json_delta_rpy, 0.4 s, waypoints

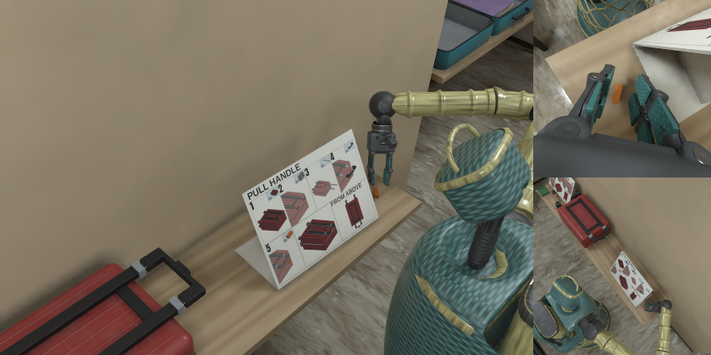R 527 -341 75, -35 36 -87, 71 70 0, 33. Camera -233 929 1412, 51 -52 -68, -70 -71 1

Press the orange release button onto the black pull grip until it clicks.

{"arm": {"position": {"x": -5.4, "y": 6.4, "z": -36.7}, "rotation": {"roll": 0.1, "pitch": 0.1, "yaw": 0.5}}}
